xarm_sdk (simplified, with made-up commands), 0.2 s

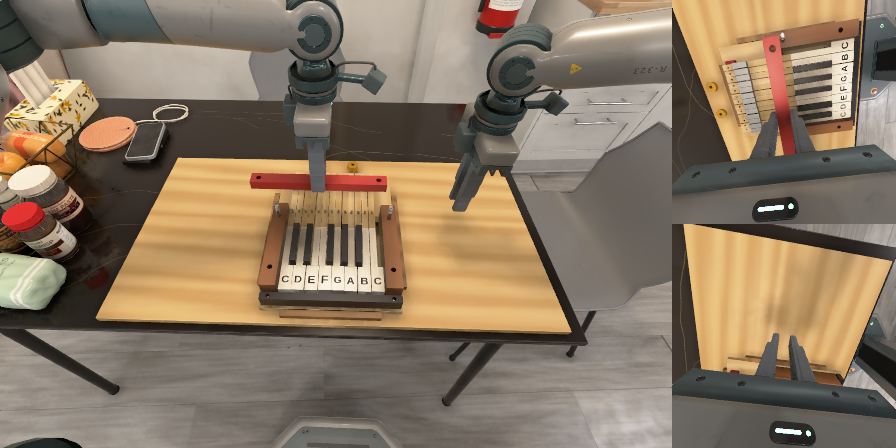R 559 -217 114, 0 1 -100, -100 -1 0, 19. L 562 49 155, 0 1 -100, -100 0 0, 23. Base. Head 2 51. Camera 132 1 565, 62 2 -78, 4 -100 0
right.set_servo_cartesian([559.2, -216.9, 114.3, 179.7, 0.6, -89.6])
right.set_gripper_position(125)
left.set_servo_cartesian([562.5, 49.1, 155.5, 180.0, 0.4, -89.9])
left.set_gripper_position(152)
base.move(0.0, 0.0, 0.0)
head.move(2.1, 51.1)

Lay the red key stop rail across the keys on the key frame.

right.set_servo_cartesian([575.9, -239.4, 112.1, 180.0, 0.3, -89.7])
left.set_servo_cartesian([546.5, 20.3, 138.7, 179.8, 0.2, -90.0])
left.set_gripper_position(1)
